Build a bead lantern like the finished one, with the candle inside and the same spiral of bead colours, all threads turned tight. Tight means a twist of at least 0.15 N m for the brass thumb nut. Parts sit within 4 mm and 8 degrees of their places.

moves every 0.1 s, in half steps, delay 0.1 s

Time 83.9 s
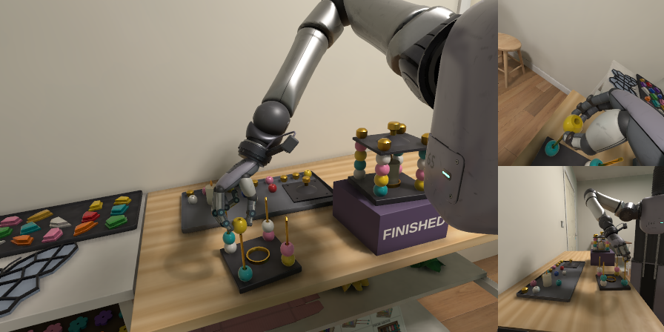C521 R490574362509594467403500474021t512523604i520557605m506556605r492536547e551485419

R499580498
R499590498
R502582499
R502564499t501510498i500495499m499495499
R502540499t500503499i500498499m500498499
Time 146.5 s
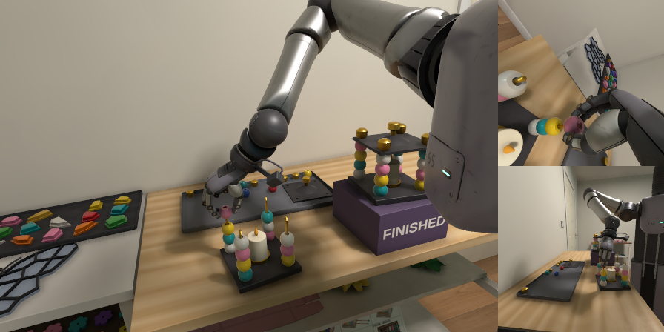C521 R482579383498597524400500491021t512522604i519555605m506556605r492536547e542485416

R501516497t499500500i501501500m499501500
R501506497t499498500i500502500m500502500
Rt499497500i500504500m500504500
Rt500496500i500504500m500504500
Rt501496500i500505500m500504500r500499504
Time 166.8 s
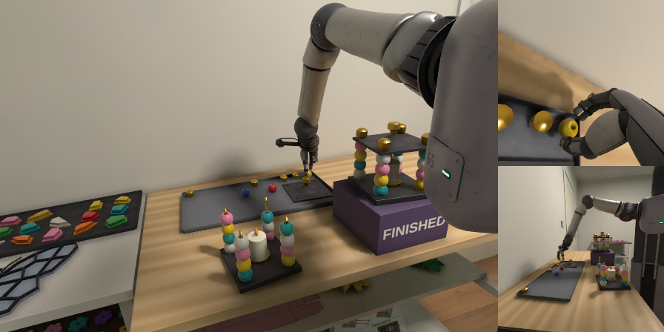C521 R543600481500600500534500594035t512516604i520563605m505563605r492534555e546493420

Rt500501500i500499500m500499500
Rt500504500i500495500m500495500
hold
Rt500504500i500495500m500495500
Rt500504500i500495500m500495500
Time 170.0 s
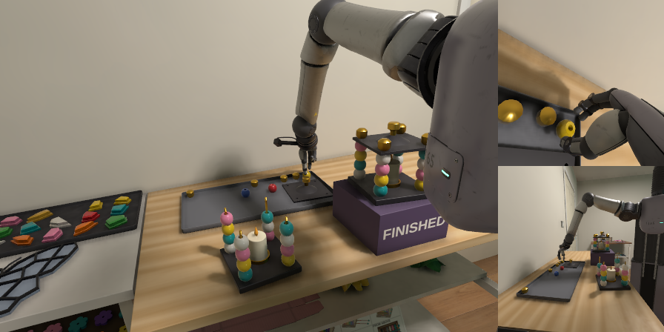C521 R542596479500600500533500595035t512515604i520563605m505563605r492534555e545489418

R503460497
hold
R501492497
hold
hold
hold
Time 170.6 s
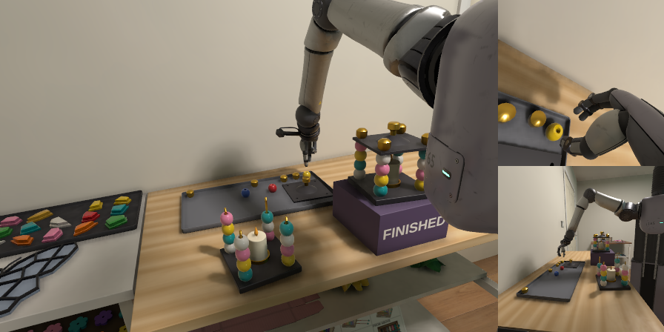C521 R542590478500600500526500596035t512515604i520563605m505563605r492534555e546483416

R500514500500498500500
R500532500
R500544500
R501546497
R499540498
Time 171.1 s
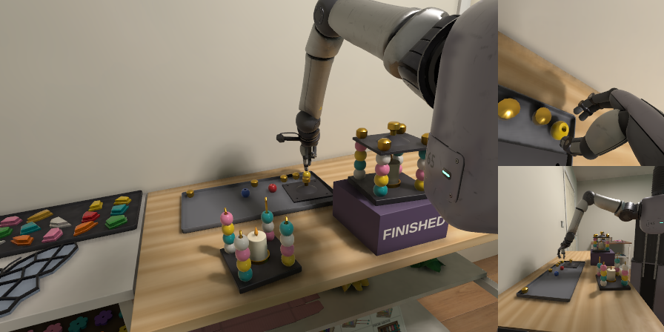C521 R542596479500600500526500597035t512515604i520563605m505563605r492534555e548487419

R501532497
hold
R499508498
hold
Rt500504500i500496500m500496500
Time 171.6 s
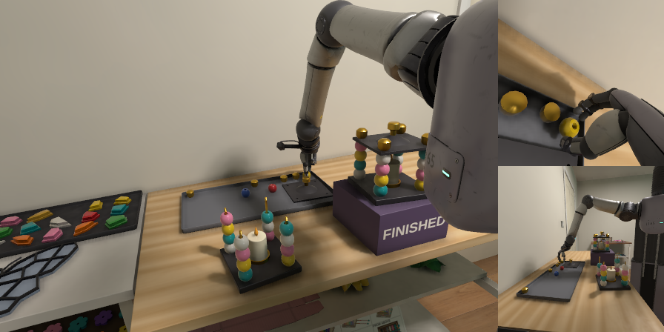C521 R542600479500600500526500597035t512515604i520563605m505563605r492534555e549491421

R501498497499500498500t500505500i500495500m500495500
Rm500495500
Rt500504500i500495500m500495500
Rt500503500i500495500m500495500
Rt500503500
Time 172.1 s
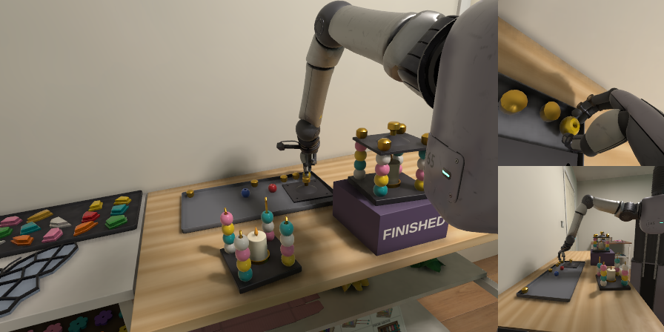C521 R542600479500600500526500597023t512521604i520557605m505556605r492534555e548491420

Rt500501500i500499500m500499500
Rt501505499i500499499m500498499r500500499
Rt501507498i499498499r500500498
R499496498t501508498i499496499m500496498r500500497
R497494499m500497499
R492494496t500505499r500500498
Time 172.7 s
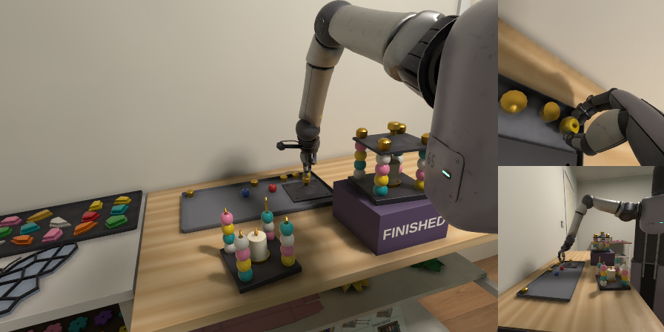C521 R542600479500600500526500597018t513524604i519555605m505555605r492534553e548491420

R488498496m500497499r500500498
R490500495m500496499r500501498
R492504496t500503500i500499500m500497499
R497504497t500501500m500499500r500500501
Rt500499500i500501500m500501500
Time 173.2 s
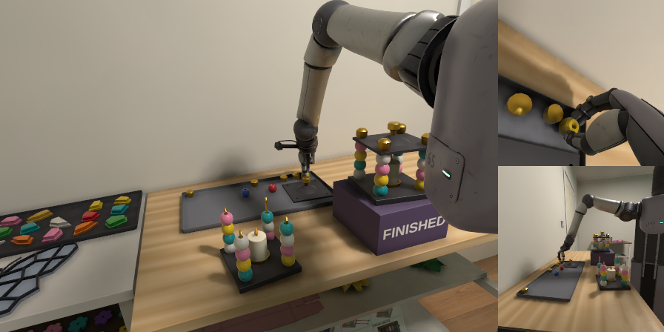C521 R541599478500600500526500597017t512524604i519554605m505554605r492534551e547491420

Rt500498500i500503500m500503500
Rt500497500i500504500m500504500
Rt501496500i500505500m500505500
Rt501493500i500507500m500507500r500500502
Rm500505500r500500503
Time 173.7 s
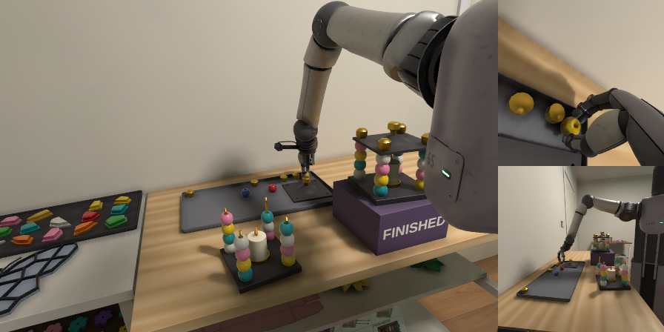C521 R541600478500600500526500597026t512520604i520559605m505559605r492534552e547491420

Rt500497500
Rr500500502
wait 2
R499472498500498500500
R501448497501494502500
R502436499501488502500
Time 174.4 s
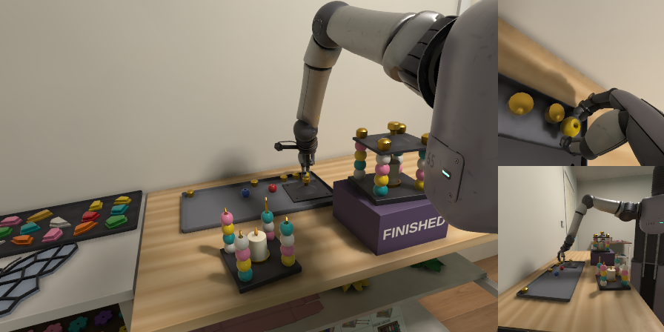C521 R540598478500600500525500597035t513516604i520563605m505563605r492534555e547489419

R504442499501484502500
R504462499500488500500
hold
hold
hold
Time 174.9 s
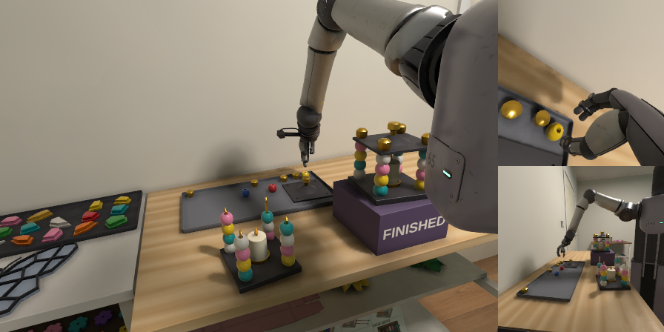C521 R541590478500600500518500598035t513516604i520563605m505563605r492534555e549482417

hold
R499514498
R499530498
R499544498500498500500
R499546498
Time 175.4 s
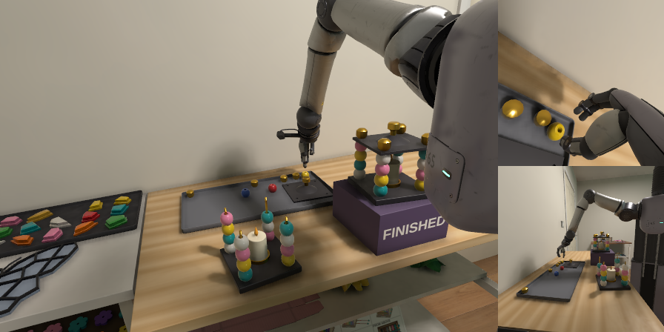C521 R541592478500600500517500598035t513516604i520563605m505563605r492534555e550485419

R501540497
R501532497
Re514520510
hold
R499502498
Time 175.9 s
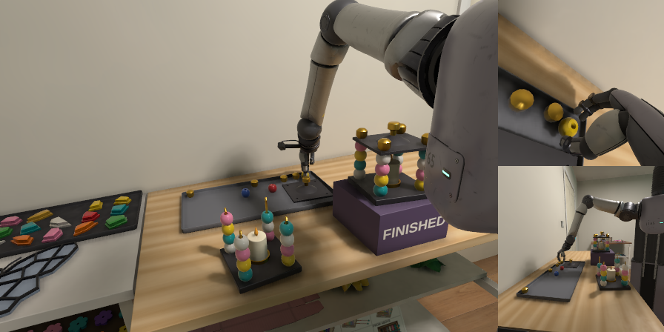C521 R541600478500600500517500599035t513516604i520563605m505563605r492534555e553491421

Rt500503500i500497500m500496500
Rt500504500i500496500m500495500
Rm500495500
Rt500503500i500496500m500495500
Rt500503500i500497500m500496500
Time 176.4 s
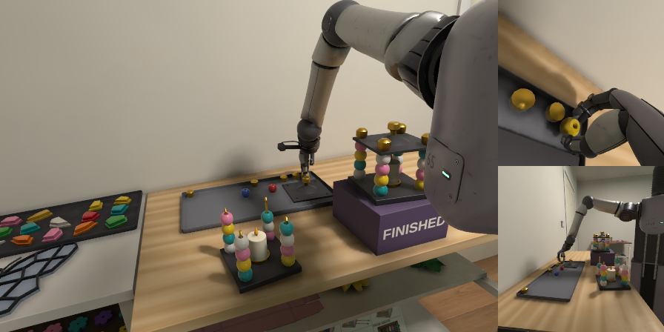C521 R541600478500600500517500599027t513519604i520560605m505558605r492534555e553491421

Ri500496500m500497500
Rt500503500i500497500
Rt500501500i500501500
Rt500505499i500499500m500497499r500500499
Rr500500497
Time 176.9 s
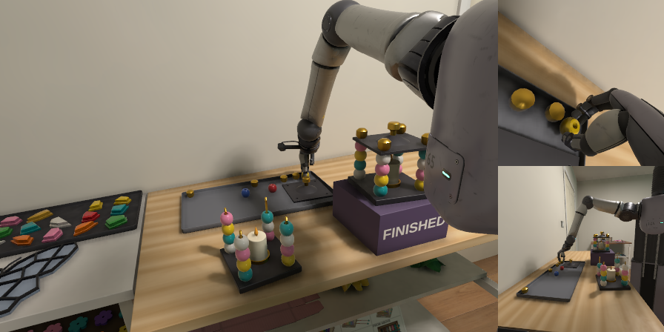C521 R541600478500600500517500599022t513521604i520556605m505556605r492534555e553491421

Rt500506499i500498500m500495499
R499496498i500498499
R499494498r500500498
R499494498t500506499i500498500m500495499
R497496497r500501498
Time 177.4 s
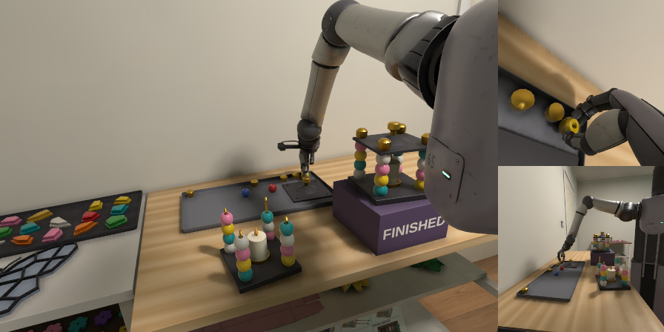C521 R541599478500600500517500599018t513523604i520554604m505554605r492534552e553490421

R497500497
R499502496t500504499
R499502498t500501500m500499500
Rt500499500i500501500m500501500r500499501
Rt500497500i500503500m500502500
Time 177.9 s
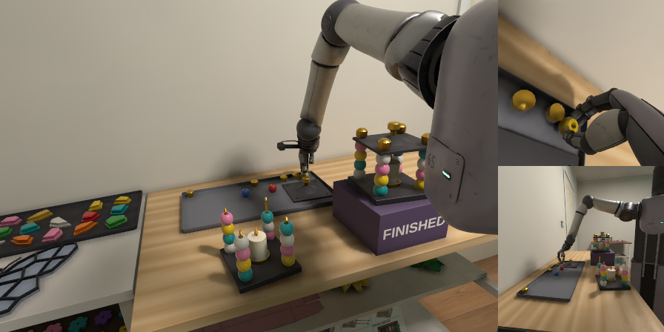C521 R540599478500600500517500599018t513524604i520554605m505554606r492535550e552491421

Rt500496500i500504500m500504500
Rt500495500i500505500m500505500
Rt500493500i500506500m500509499r500500502
Rt500496500m500506499r500500503
R501498497r500500503
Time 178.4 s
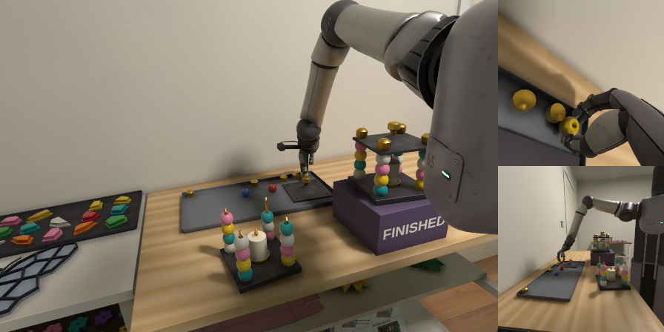C521 R540600478500600500517500599029t513518604i520560605m505560606r492534551e552491421

Rr500500502
Ri500501500r500500502
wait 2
R499478498
R499456498
R497440499502502499500
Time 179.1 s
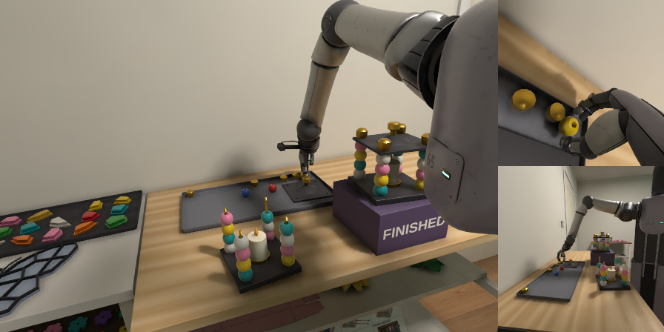C521 R541599478500600500517500599035t513516604i520563605m505563605r492534556e552489420

R497440499
R497456499
hold
hold
hold
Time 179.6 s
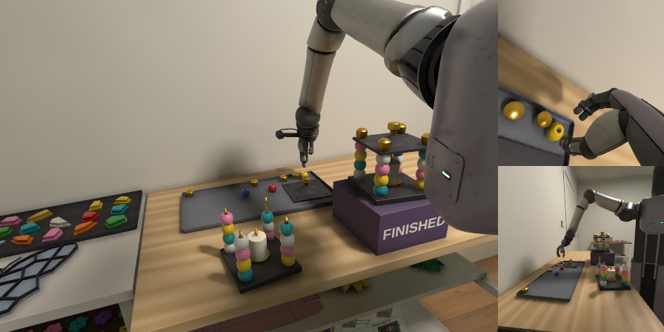C521 R540590478500600501518499598035t513516604i520563605m505563605r492534556e548483417

hold
R501514497
R501532497
R502544499498500501500
R502546499
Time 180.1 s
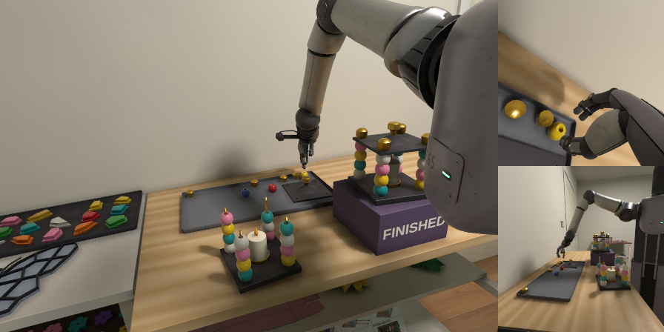C521 R540594478500600500518500598035t513516604i520563605m505563605r492534556e549486419

R501540497
R501532497
R499520498
hold
hold
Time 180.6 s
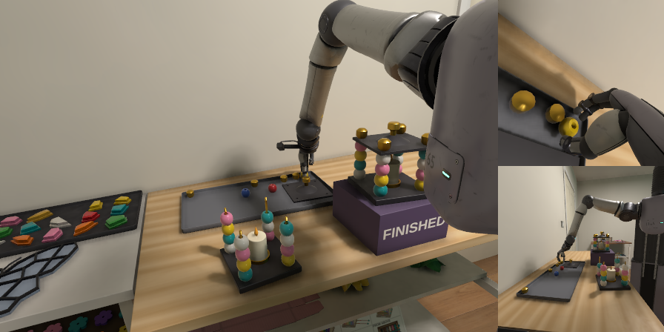C521 R540600479500600500518500598035t513516604i520563605m505563605r492534556e551491421

Rt500503500i500496500m500496500
Rt500504500
Ri500496500m500496500
Rt499504500i500496500m500496500
Ri500496500m500496500
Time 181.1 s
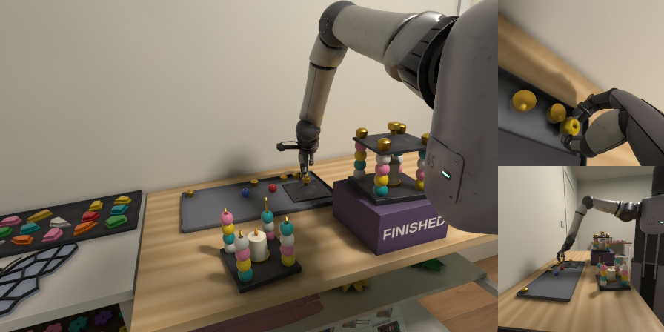C521 R540600478500600500518500598027t513519604i520559605m505559605r492534556e551491421

Rt500503500i500496500m500496500
Rt500501500
Rt501503500i500499500m500499500r500500499
Rt501508498i500498499m500498499r500500498
Rt501510498i499497499m500497499r500500497
Rt501510498i499495499m500495499
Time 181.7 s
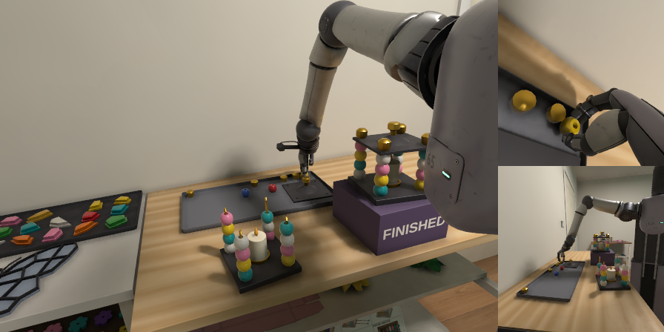C521 R540600478500600500517500598021t513522604i520556605m505556605r492534554e551491421

R501496497t500505499i499496499m500497499r500500498
R501494497r500500498
Rm500497499r500500498
Rt500505499
R499500498
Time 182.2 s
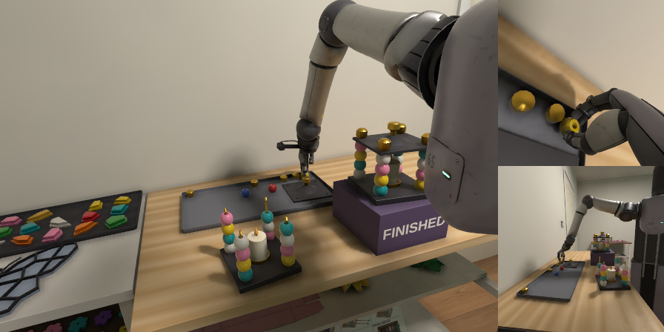C521 R540599478500600500518500598017t513524604i519554604m505555605r492534551e551491421

R499502498t500504499i500499500r500501499
Rt500501500m500499500r500501500
Rt500499500i500501500m500501500r500500501
Rt500498500i500502500m500502500r500499501
Rt500496500i500504500m500504500
Rt500495500i500505500m500505500
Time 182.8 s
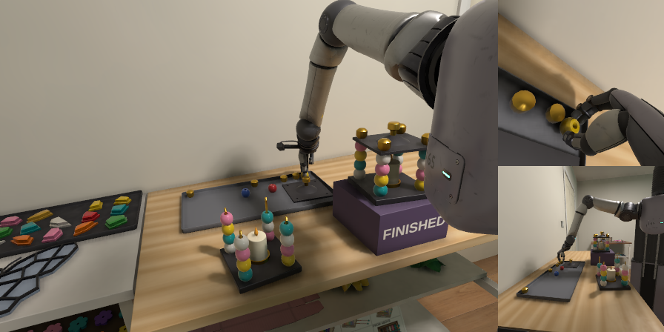C521 R540600478500600500517500598022t513522604i520556605m505557605r492534551e551491421

R499500498t500493500i500507500m500507500r500500502
Rt500496500m500505500r500500503
Rr500500503
Rr500500502
hold
Rr500500501
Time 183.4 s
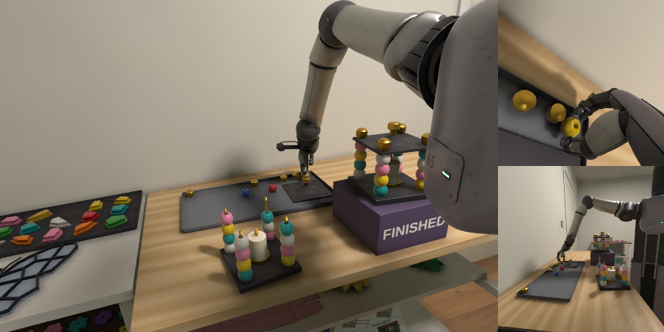C521 R540600478500600500517500598035t512516604i520563605m505563605r492533555e551491421

Rt500499500
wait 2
R499476498e501484496
R499454498
R502438499
R504438499502500499500
R504456499
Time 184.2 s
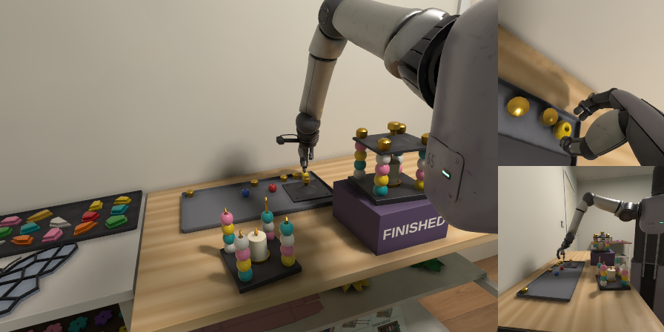C521 R540592478500600500517500598035t512515604i520563605m505563605r492533555e550485418

hold
hold
hold
hold
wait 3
R499500496
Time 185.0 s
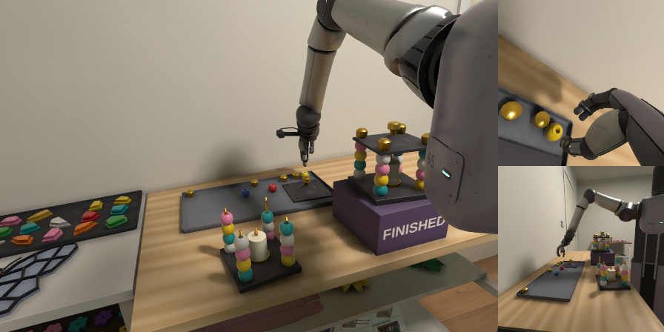C521 R541590479500600500517500598035t512515604i520563605m505563605r492533555e549482417

hold
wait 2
R501514497
R502530499
R502544499500498500500
R500546500
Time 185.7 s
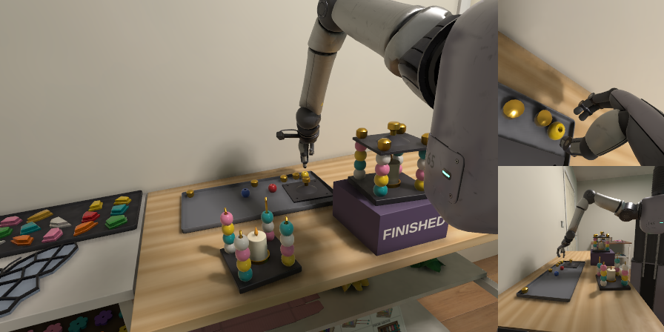C521 R541593478500600500518500598035t512515604i520563605m505563605r492533555e550486419

R499540498
R501530497500500500500
R501518497
hold
hold
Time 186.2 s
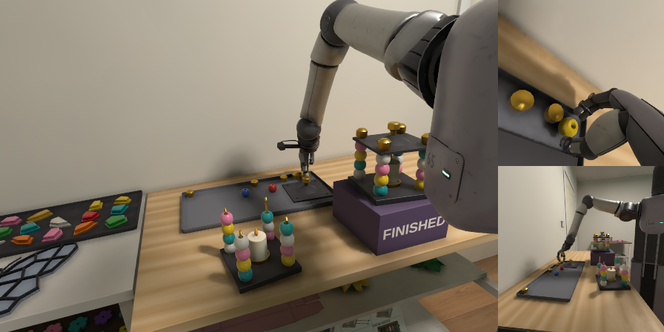C521 R541600479500600500517500599035t512515604i520563605m505563605r492533555e552491421

Rt500504500i500497500m500496500
R499498498m500495500
Ri500496500
Rt500503500m500495500
Rt500503500i500497500m500495500
